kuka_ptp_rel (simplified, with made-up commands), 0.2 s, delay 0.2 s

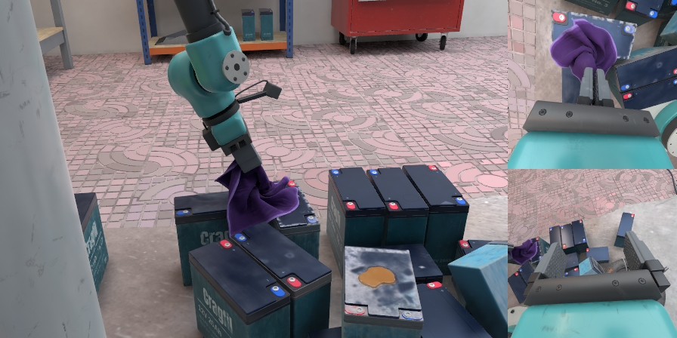R joints 40 78 84 117 49 -6, 625 -359 526, 84 34 -43, 40 -92 5, 94. L joints 15 108 64 -34 -8 144, 595 149 262, 26 -34 -90, -80 -60 0, 5. Camera -81 -256 622, 78 46 -43, 49 -87 -3

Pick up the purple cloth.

L: PTP_REL {A1 -3.28, A2 -4.98, A3 6.52, A4 14.11, A5 -2.11, A6 -9.65}
L: GRIP(0.0)
